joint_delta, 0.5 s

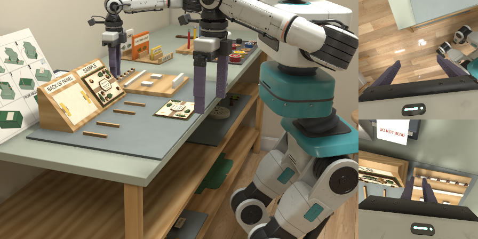R joints 101 33 -113 42 -71 85 29, 615 -383 76, -1 1 -100, -40 -92 0, 27. L joints 120 67 -97 107 -73 106 6, 400 345 206, 0 0 -100, -57 -82 0, 126. Torso joints 287. Base. Camera 671 1548 626, -15 -92 -36, -99 15 2

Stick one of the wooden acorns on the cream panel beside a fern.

R489493498483498492512500 L500500500499500500500500 B500500500
